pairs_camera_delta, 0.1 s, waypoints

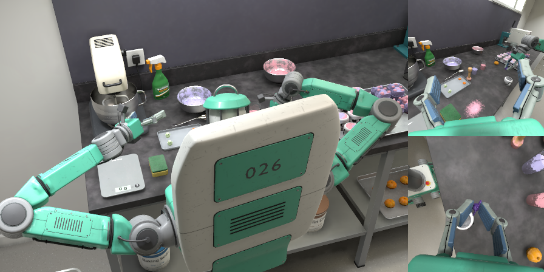R 242 -45 1897, -38 67 63, 14 -64 76, 12. L -185 -76 1636, 53 -49 69, 79 0 -61, 116. Base. Camera 1322, -4 -78 -63

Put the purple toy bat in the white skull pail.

R: position x=+49 y=+30 z=-3 rotation rx=-0.4 ry=+0.5 rz=-0.1 grip=-4 | L: rotation rx=+0.0 ry=-0.1 rz=+0.0 | base forward=+0 left=-1 turn_left=+0.0
